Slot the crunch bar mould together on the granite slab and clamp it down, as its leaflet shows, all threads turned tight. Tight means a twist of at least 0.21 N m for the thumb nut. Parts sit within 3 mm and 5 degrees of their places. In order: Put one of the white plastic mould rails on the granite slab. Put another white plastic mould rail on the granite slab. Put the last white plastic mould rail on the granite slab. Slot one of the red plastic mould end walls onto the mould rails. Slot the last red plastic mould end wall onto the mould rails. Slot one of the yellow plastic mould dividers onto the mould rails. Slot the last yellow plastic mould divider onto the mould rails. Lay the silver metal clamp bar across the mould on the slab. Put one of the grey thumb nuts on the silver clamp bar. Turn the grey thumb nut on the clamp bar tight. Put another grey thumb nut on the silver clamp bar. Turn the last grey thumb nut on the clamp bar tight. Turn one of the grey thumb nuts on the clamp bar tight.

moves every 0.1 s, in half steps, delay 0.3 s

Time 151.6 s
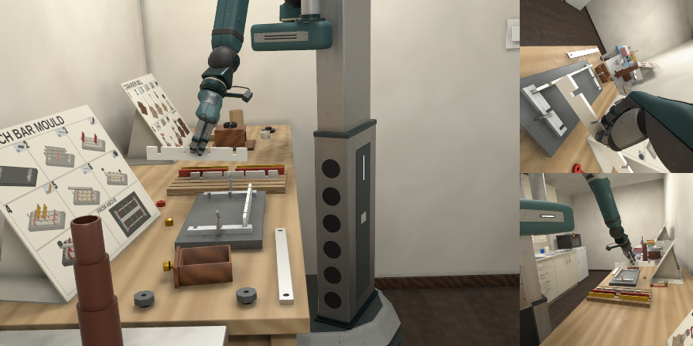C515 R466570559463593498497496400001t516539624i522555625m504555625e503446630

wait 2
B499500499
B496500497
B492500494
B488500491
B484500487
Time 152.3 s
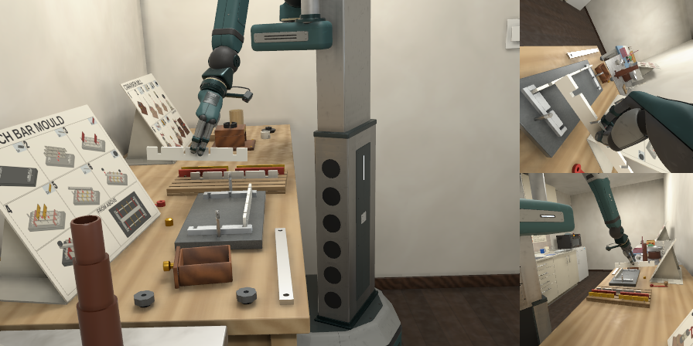C515 R466571559463593498497496400001t516539624i522555625m504555625e503446630

B479500484
B475500482
B471501479
R500500500 B467501475
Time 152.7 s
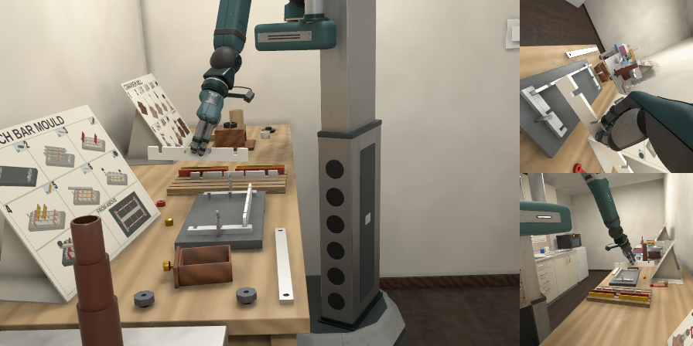C515 R467570559463593498495496400001t516539624i522555625m504555625e506446628

B464501473
B460501470
R500498500 B456501467
B453501464
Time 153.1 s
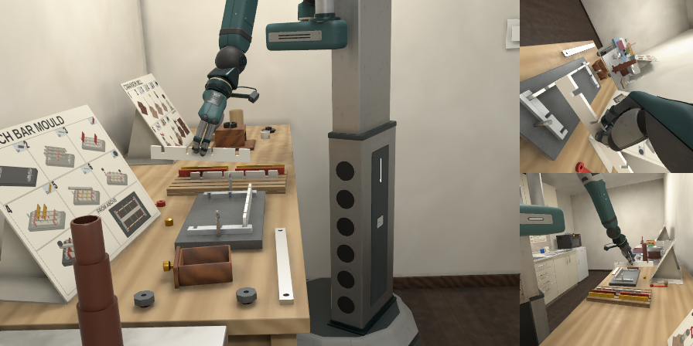C515 R468571558463593501488496401001t516539624i522555625m504555625e512446625

B450502461
Rt501514494i499490496m500493496 B447502458
Rt501516494i498489496m500492496 B444502458
R500500500t501518493i498488495 B441502456
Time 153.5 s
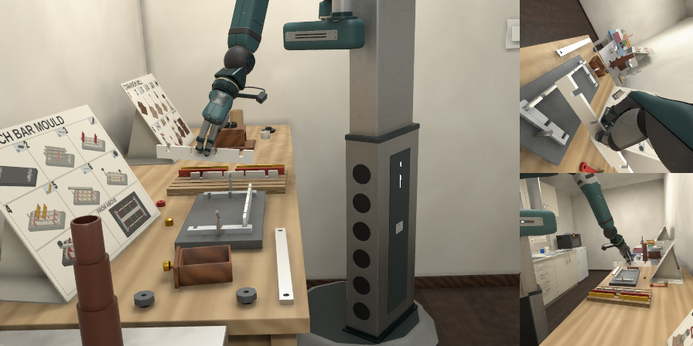C515 R471570557463593505478496403001t516539624i522555625m504555625e521446619

B439503453
B437503451
B434503451
B432503449
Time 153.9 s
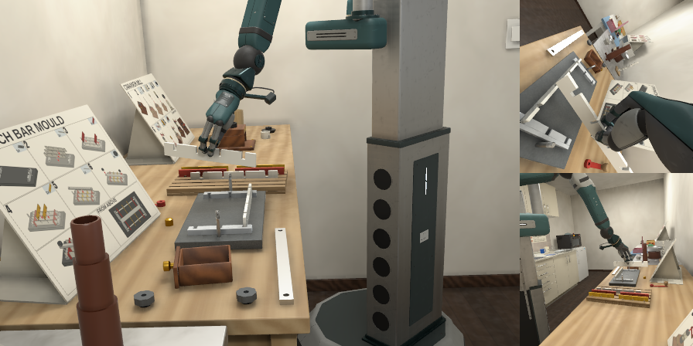C515 R474570555464593509467496406001t516539624i521555625m504555625e532446609

B431504447
B430504446
B428504446
B427504446
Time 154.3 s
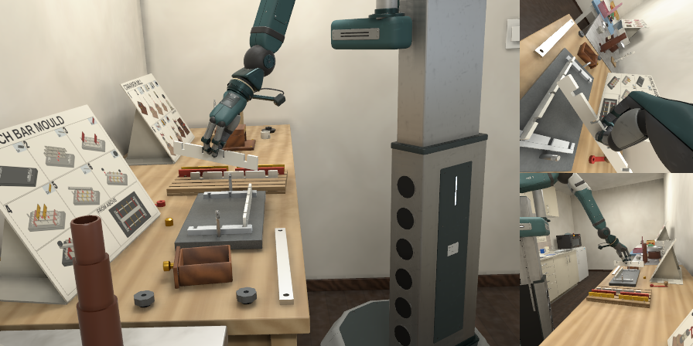C515 R477570552466593515451496413000t515539624i520555625m504554625e543446597

B426504445
B426504444
R500500503 B426504444
B426504444
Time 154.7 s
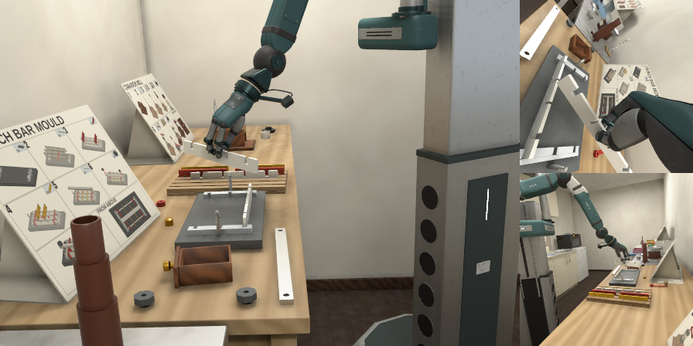C515 R480570549469593521437496423000t515539624i520555625m504554625e552446582

B426504444
B426504444
B428504445
B429504446
